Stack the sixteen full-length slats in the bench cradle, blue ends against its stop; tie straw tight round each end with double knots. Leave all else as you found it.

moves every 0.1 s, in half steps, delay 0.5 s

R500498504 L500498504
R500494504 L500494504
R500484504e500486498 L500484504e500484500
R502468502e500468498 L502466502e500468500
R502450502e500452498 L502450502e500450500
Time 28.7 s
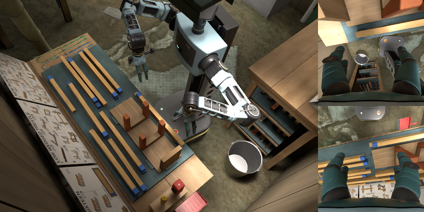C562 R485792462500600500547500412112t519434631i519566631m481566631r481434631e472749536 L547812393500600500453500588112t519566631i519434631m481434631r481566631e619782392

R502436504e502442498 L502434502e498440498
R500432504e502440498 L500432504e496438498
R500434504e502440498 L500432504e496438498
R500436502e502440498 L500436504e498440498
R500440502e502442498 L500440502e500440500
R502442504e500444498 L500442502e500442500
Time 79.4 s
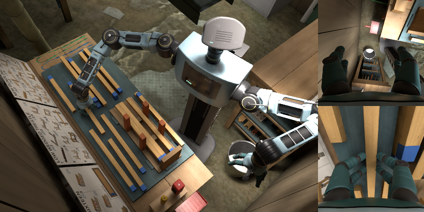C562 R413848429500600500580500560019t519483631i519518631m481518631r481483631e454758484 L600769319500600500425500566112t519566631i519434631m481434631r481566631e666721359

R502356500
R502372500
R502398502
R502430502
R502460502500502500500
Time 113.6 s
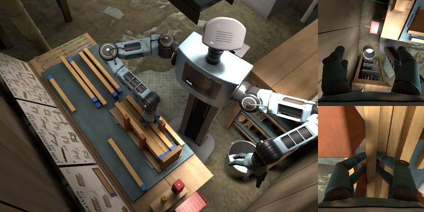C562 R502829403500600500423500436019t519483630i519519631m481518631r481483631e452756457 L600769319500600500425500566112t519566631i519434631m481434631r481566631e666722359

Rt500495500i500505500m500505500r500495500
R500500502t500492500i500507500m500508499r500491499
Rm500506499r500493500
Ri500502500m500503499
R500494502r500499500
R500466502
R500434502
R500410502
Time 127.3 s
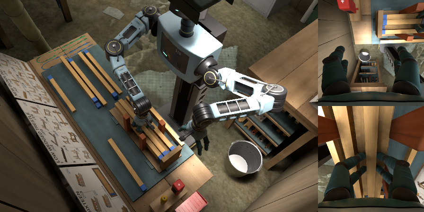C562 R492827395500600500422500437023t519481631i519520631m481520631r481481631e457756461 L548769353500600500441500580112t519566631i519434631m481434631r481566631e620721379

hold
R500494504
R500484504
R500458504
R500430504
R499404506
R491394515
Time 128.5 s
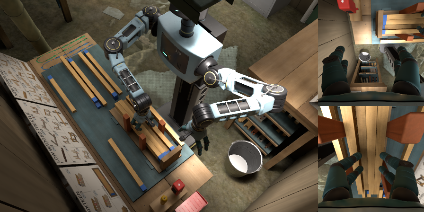C562 R492817395500600500423500437038t519473631i519527631m481527631r481473631e456752462 L548769353500600500441500580112t519566631i519434631m481434631r481566631e620721379

R398496637
R398498639
R398500639
R398500639e470500658
R396502639
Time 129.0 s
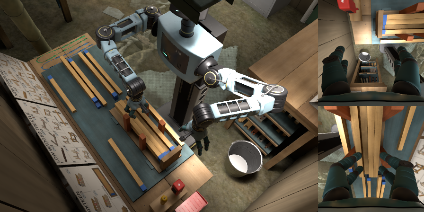C562 R483803407500600499423499437038t519473631i519527631m481527631r481473631e445744474 L548769353500600500440500580112t519566631i519434631m481434631r481566631e620721379

R396510639
R396522639
R396548639
R396574639
R396600641
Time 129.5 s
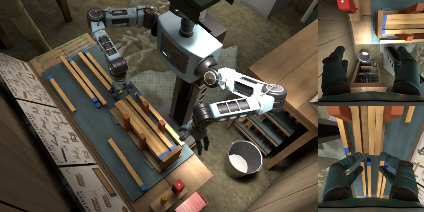C562 R460803436500600499423499437038t519473631i519527631m481527631r481473631e432744512 L548769353500600500440500580112t519566631i519434631m481434631r481566631e620721379

R398616641
R401620637502498502500
R409616630
R425596608
R444572582
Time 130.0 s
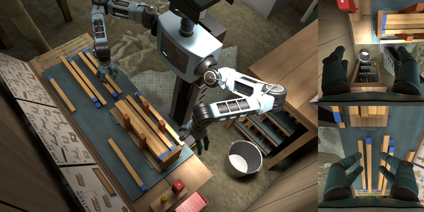C562 R441809460500600499423499437038t519473631i519527631m481527631r481473631e436748537 L548769354500600500440500580112t519566631i519434631m481434631r481566631e620721379

R467542550
R485520526
hold
hold
R500500502
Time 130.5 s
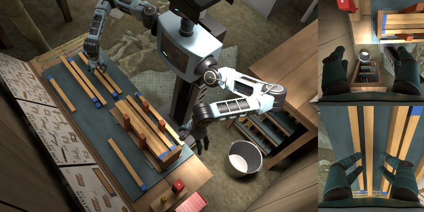C562 R422831486501600499423500436038t519473631i519527631m481527631r481473631e445753555 L548769354500600500440500580112t519566631i519434631m481434631r481566631e620721379

hold
R502506502
R504518504500502500500
R505530506
R504536504
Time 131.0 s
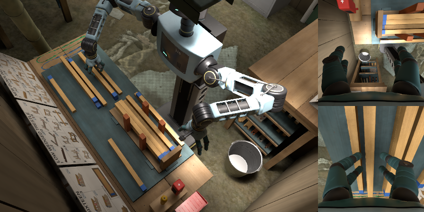C562 R418836492500600500423500436038t519473631i519527631m481527631r481473631e447753557 L548769354500600500441500580112t519566631i519434631m481434631r481566631e620721379

R502532504
R502524502
R502516502
hold
hold
hold
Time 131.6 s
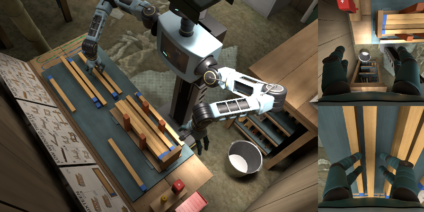C562 R418841492500600500423500437038t519473631i519527631m481527631r481473631e446754556 L548769354500600500441500580112t519566631i519434631m481434631r481566631e620721379

hold
Rt500505500i500495500m500495500r500505500
hold
Rt500505500i500495500m500494500r500505500
Rt500505500i500495500m500494500r500505500
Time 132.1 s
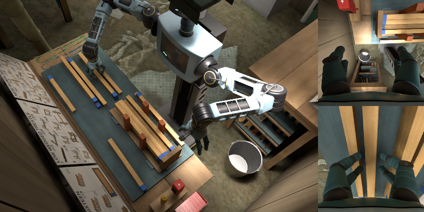C562 R418844492500600500423500437038t519473631i519527631m481527631r481473631e446755555 L548769354500600500441500580112t519566631i519434631m481434631r481566631e620721379

Rt500505500i500495500m500495500r500505500
Rt500505500i500495500m500495500r500505500
Rt500505500i500495500m500494500r500505500
Rt500501500i500499500m500498500r500501500
Rt500505498i500493497m500492497r500507497
Rt500509496i500486495m500486494r500513495
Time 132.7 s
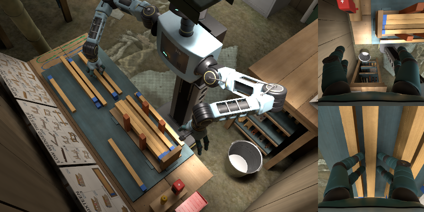C562 R418844492500600500423500437026t519479631i519521631m481520631r481479631e446755555 L548769354500600500441500580112t519566631i519434631m481434631r481566631e620721379

Rt500511495i500483493m500482492r500517493
Rm500483493
R502494502
R502488502t500510497
R502468500
R502440500
R509410491
R522382476
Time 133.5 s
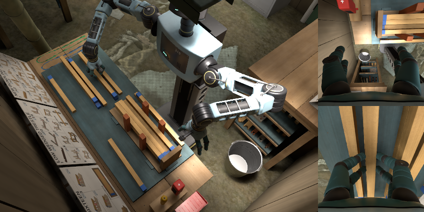C562 R418844492500600500423500437019t519483630i519518631m481517631r481482631e446755555 L548769354500600500441500580112t519566631i519434631m481434631r481566631e620721379

R545366449
R570356418e477478470 Le500500500
R592360394e460476442
R606370378e443470411
R613394372e436468390
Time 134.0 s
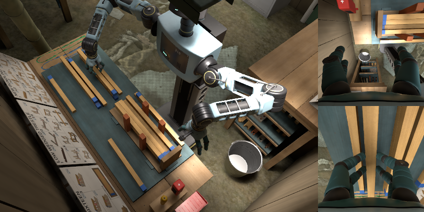C562 R419834492500600500422500437019t519483631i519517631m481517631r481482631e447753558 L548769354500600500441500580112t519566631i519434631m481434631r481566631e620721379

R615426370e438470368
R617456367e446470351
R619478367
R619490367500502498500
R619496367
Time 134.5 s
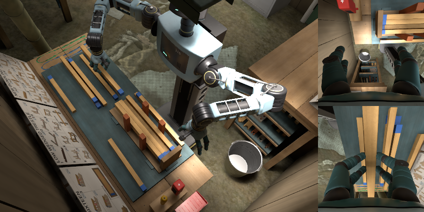C562 R434807473499600500422499437019t519483631i519517631m481517631r481482631e443749552 L548769354500600500441500580112t519566631i519434631m481434631r481566631e620721379

R619500365
R619500365e530490322
R619498367
R619498367
R617502369
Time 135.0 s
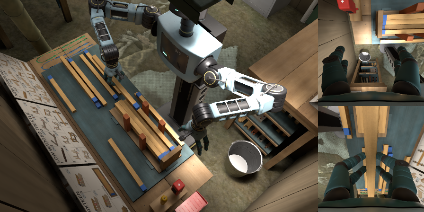C562 R458800444500600501422500437019t519483631i519517631m481517631r481482631e432743515 L548769354500600500441500580112t519566631i519434631m481434631r481566631e620721379

R614508374
R601516391e587508385
R580520415
R555518444
R529512471
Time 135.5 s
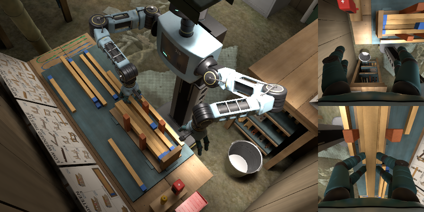C562 R479800419500600502422501438019t519483631i519517631m481517631r481482631e438742487 L548769353500600500441500580112t519566631i519434631m481434631r481566631e620721379

hold
hold
hold
R502498502498500500500
R502502504
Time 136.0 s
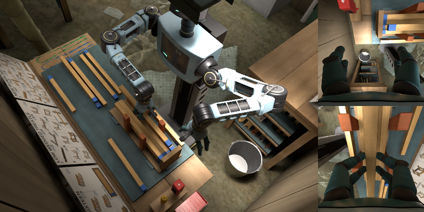C562 R495803400500600502422501438019t519483631i519517631m481517631r481482631e453744465 L548769353500600500441500580112t519566631i519434631m481434631r481566631e620721379

R505518506
R505538508500498500500
R503564508
R501582506
R500586504
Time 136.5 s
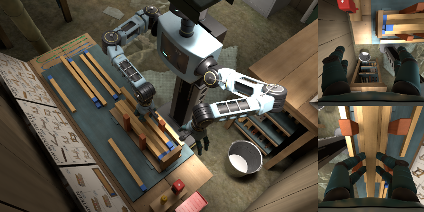C562 R496803399500600500422500438019t519483631i519517631m481517631r481482631e455744463 L548769353500600500440500580112t519566631i519434631m481434631r481566631e620721379

R500580504
R502562504
R504544502e509516493
R504528500
R504518498
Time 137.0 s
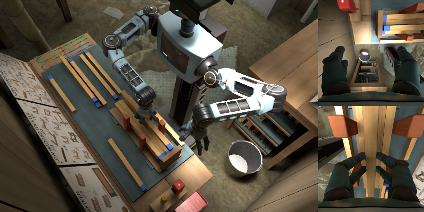C562 R496814399500600501422500437019t519483631i519517631m481517631r481482631e455748463 L548769353500600500441500580112t519566631i519434631m481434631r481566631e620721379

R502510500
R502506500
hold
hold
hold
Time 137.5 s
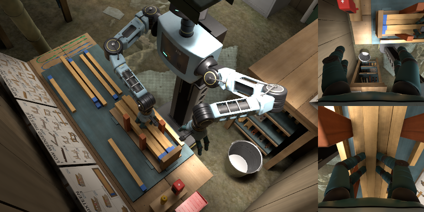C562 R497826399500600501422500437019t519483631i519517631m481517631r481482631e456754462 L548769353500600500441500580112t519566631i519434631m481434631r481566631e620721379

hold
Rt500505498i500492497m500492497r500508497
Rt501500500i500501500m500500501r500499500
Rt500498500i500502500m500502500r500498500
Rt500496500i500504500m500504500r500496500
Rt500492500i500508500m500509499r500492500
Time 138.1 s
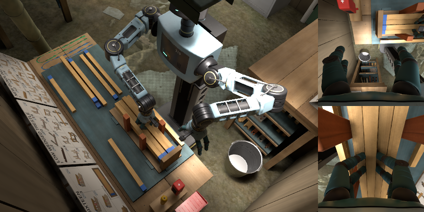C562 R497827399500600500422500437019t519483631i519517631m481517631r481482631e457755462 L548769354500600500441500580112t519566631i519434631m481434631r481566631e620721379

Rt500492500m500509500
Rt500495500m500506500r500495500
hold
R503496508
R507490511
R523472528
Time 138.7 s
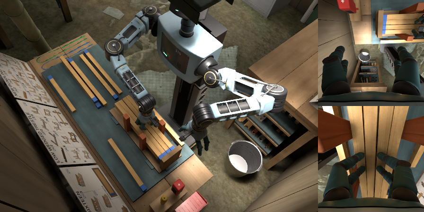C562 R497826398500600500422500437031t519476631i519523631m481523631r481476631e457755461 L548769353500600500440500580112t519566631i519434631m481434631r481566631e620721379

R547444549
R570422571500502500500
R583410586
R581430584e500462500
R565472570
R543524548
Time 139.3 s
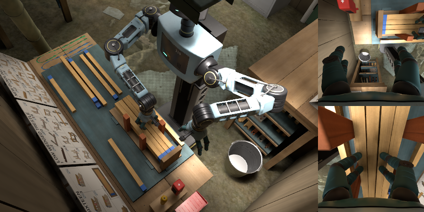C562 R499825400500600500422500437038t519473631i519527631m481527631r481473631e456754462 L548769353500600500441500580112t519566631i519434631m481434631r481566631e620721379

R523572528
R509600513
R505612508
R503602506
R500582504
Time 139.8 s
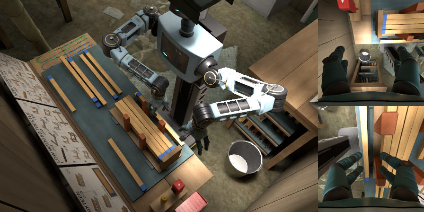C562 R513812414500600499422499438038t519473631i519527631m481527631r481473631e455747463 L548769354500600500440500580112t519566631i519434631m481434631r481566631e620721379

R500554504e508522497
hold
R500512504
hold
hold
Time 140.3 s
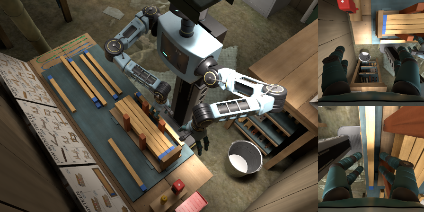C562 R516829417500600501422500438038t519473631i519527631m481527631r481473631e457756462 L548769353500600500441500580112t519566631i519434631m481434631r481566631e620721379

hold
R500514502
R500528502
R500536502
R498536504
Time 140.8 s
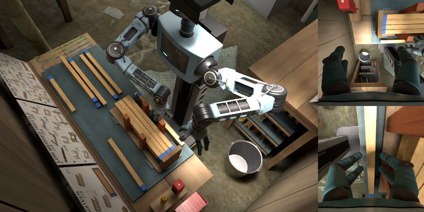C562 R516836417500600500422500438038t519473631i519527631m481527631r481473631e458759461 L548769353500600500441500580112t519566631i519434631m481434631r481566631e620721379

R498530504
R500520504
R500512502
hold
hold
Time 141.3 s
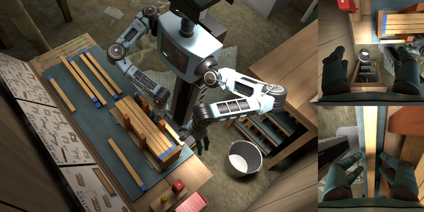C562 R516841417500600501422500438038t519473631i519527631m481527631r481473631e458760461 L548769353500600500441500580112t519566631i519434631m481434631r481566631e620721379

hold
hold
R500498504t500504500i500495500m500495500r500505500
hold
Rt500504500m500495500r500505500
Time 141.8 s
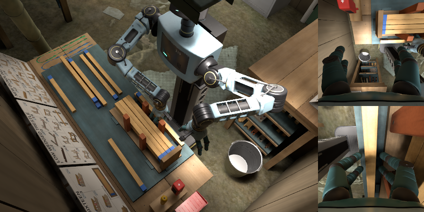C562 R516844417500600500422500438038t519473631i519527631m481527631r481473631e459763461 L548769353500600500441500580112t519566631i519434631m481434631r481566631e620721379

Rt500504500i500495500m500495500r500505500
Rt500504500i500495500m500495500r500505500
Rt500504500m500495500r500505500
Rt500504500i500495500m500495500r500505500
Rt500504500i500495500m500499500r500499500
Rt500502499i500496498m500495498r500505498
Rt500506498i500490496m500489496r500511496
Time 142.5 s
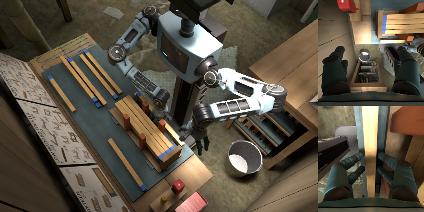C562 R516844417500600500422500438028t519478631i519522631m481522631r481478631e459763461 L548769353500600500441500580112t519566631i519434631m481434631r481566631e620721379

Rt500510496i500484493m500483493r500518493
hold
R500496502
R500490502
R500468502
R500440504
R500408504e486450501
R500382504
R502366502
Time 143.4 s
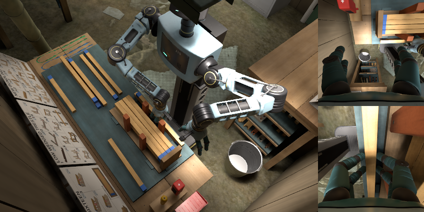C562 R516844417500600500422500438019t519482630i519517630m481517631r481482631e459763461 L548769353500600500441500580112t519566631i519434631m481434631r481566631e620721379

R502358502
R500362504
R500370504
R500394504
R500426504
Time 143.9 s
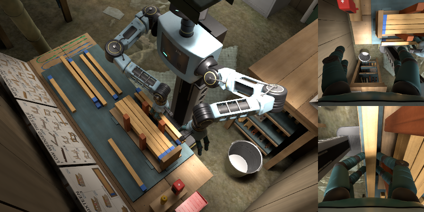C562 R516829417500600500422500438019t519482630i519517630m481517631r481482631e457756462 L548769353500600500440500580112t519566631i519434631m481434631r481566631e620721379

R500456502500498500500e504474500
R498478500500494500500
R494490497500476500500
R487496489500452500500
R478498482500422500500
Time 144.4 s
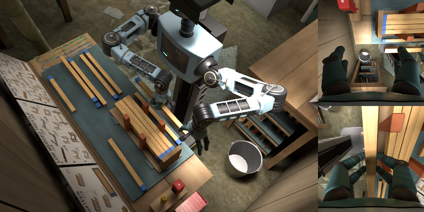C562 R516804417500600500422500438019t519482630i519517630m481517631r481482631e455745463 L548769353500600500441500580112t519566631i519434631m481434631r481566631e620721379

R469498475500396500500
R463498472500380502500
R461500470500370502500
R461500470500366500500e500502500
R461498470500366500500
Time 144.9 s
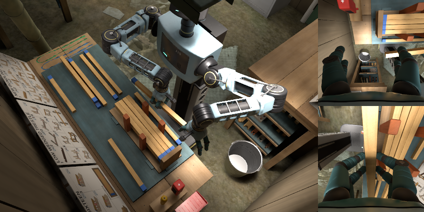C562 R514800416500600500433500426019t519482630i519517630m481517631r481482631e455742464 L548769353500600500441500580112t519566631i519434631m481434631r481566631e620721379

R461498468500366500500
R461498468498366500500
R461498468498364500500
R461498468498364500500e504504496
R461498468498364500500e505502493
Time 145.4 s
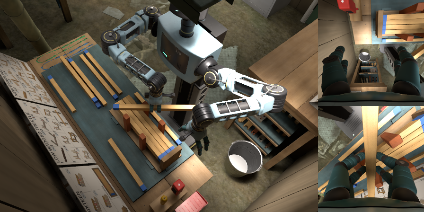C562 R507800409500600501511501401019t519482630i519517630m481517631r481482631e454744464 L548769353500600500441500580112t519566631i519434631m481434631r481566631e620721379

R462498468498366502500e506500495
R463498470498366502500e507500493
R463498470500366502500e509500493
R465498471500376500500
R469498475500394500500
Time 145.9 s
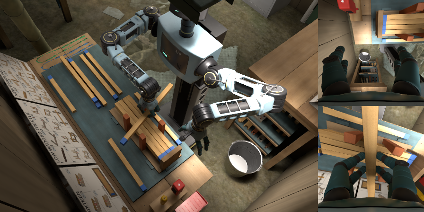C562 R499800402500600500586500450019t519482630i519517630m481517631r481482631e453746464 L548769353500600500440500580112t519566631i519434631m481434631r481566631e620722379

R476498482498420500500
R485498491498450502500
R494502499498474502500
R498508502
R500514502
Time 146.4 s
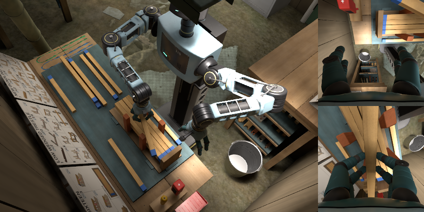C562 R491800395500600501593499537019t519482630i519517630m481517631r481482631e455746463 L548769353500600500441500580112t519566631i519434631m481434631r481566631e620721379

R500518502
R500518502
hold
hold
hold
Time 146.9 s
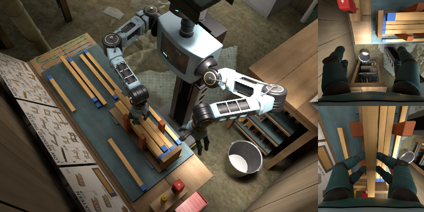C562 R489801393500600500578500562019t519482630i519517630m481517631r481482631e455747462 L548769353500600500441500580112t519566631i519434631m481434631r481566631e620721379

hold
hold
R500498504
R501498506
hold
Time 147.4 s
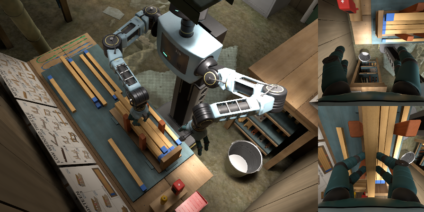C562 R489804393499600500578500562019t519482630i519517630m481517631r481482631e456748462 L548769353500600500441500580112t519566631i519434631m481434631r481566631e620721379

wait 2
R492516503500498498500
R488538501
R488566501
R492580501e506532495
R496582502
R500574502
R500554498
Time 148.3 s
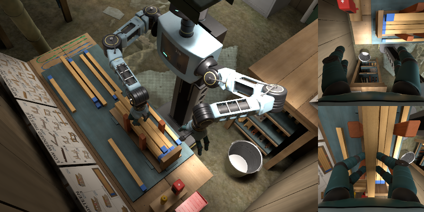C562 R489804393500600500578500562019t519482630i519517630m481517631r481482631e455749462 L548769353500600500441500580112t519566631i519434631m481434631r481566631e620721379

R499536494
R499518494
R500508496
R500502500
hold
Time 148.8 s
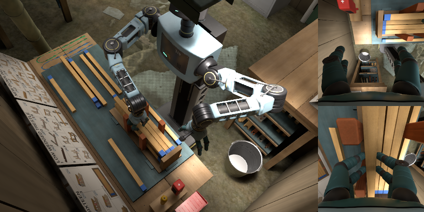C562 R487819393501600500578499563019t519482630i519517630m481517631r481482631e456755462 L548769353500600500441500580112t519566631i519434631m481434631r481566631e620722379

hold
hold
hold
hold
R498498502
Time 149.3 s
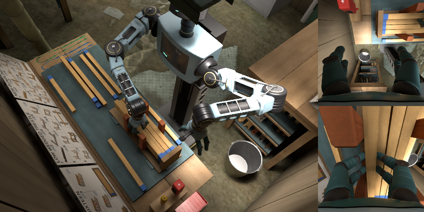C562 R487824391500600500578500563019t519482630i519517630m481517631r481482631e457758461 L548769353500600500441500580112t519566631i519434631m481434631r481566631e620722379

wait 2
R498500502t500504498i500492497m500492497r500508497
Rt500499500i500499500m500499500r500499500
Rt500498500i500502500m500502500r500498500
Rt500496500i500504500m500504500r500496500
Rt500495500i500504500m500504500r500495500
Rt500497500r500496500
Rt500498500i500502500m500503500r500497500
Rt500499501i500502500r500498500
R502494504t500498501i500502500m500502500
R500488502
R503470506
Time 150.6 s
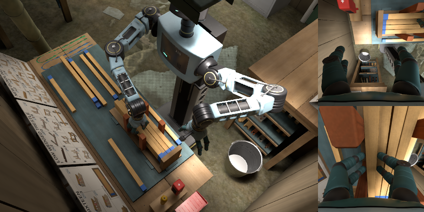C562 R487825391500600500578500563027t519479630i519521631m481521631r481479631e457758461 L548769353500600500441500580112t519566631i519434631m481434631r481566631e620722379

R507444509
R523420524
R545402546
R570404573e479454514
R594424597e483462514
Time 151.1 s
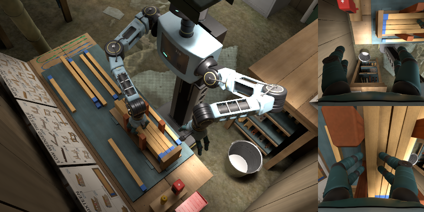C562 R487823391500600500578500563033t519475631i519524631m481524631r481476631e457757461 L548769353500600500441500580112t519566631i519434631m481434631r481566631e620722379

R606450610e491472509
R608474612502502500500e498482502
R592488597e506492495
R570496575
R545500550
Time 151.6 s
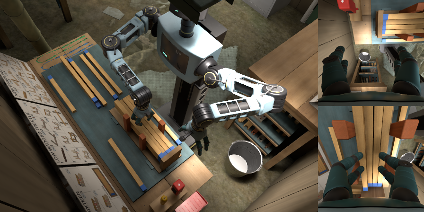C562 R494807398500600499578500563033t519475631i519525631m481525631r481475631e454751464 L548769353500600500440500580112t519566631i519434631m481434631r481566631e620721379

R525504528
R511516513
R505536508
R500562504
R500588504
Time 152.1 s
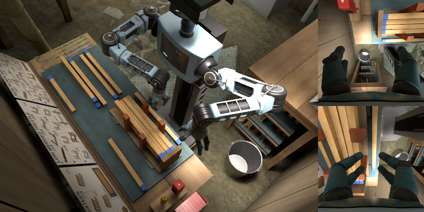C562 R513803417499600499578501562033t519475631i519525631m481525631r481475631e453747465 L548769353500600500441500580112t519566631i519434631m481434631r481566631e620722379

R500608504
R500620504
R500624504
R500620504
R500606504
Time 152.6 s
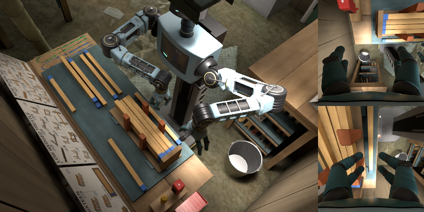C562 R515811419500600500578500562033t519475631i519525631m481525631r481475631e454751464 L548769353500600500441500580112t519566631i519434631m481434631r481566631e620722379

R500582504
R500554504
R500530504
hold
hold
